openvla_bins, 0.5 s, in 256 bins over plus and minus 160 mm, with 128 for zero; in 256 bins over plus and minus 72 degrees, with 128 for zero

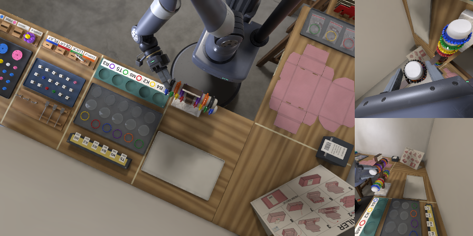R -34 -141 858, 46 86 21, 19 -33 93, 62. Base. Camera 1108, -1 -7 -100

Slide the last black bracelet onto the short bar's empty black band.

128 128 128 128 128 128 177 128 128 128
